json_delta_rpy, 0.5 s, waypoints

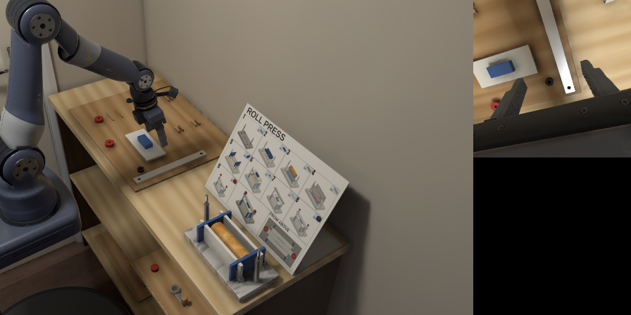R 466 -1 153, 19 -2 -98, -6 -100 1, 81. Base. Camera -165 -1126 1122, 50 59 -63, 78 -62 4

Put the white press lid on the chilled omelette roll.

{"arm": {"position": {"x": 11.3, "y": 131.4, "z": -56.6}, "rotation": {"roll": 0.4, "pitch": -3.9, "yaw": -0.2}}}
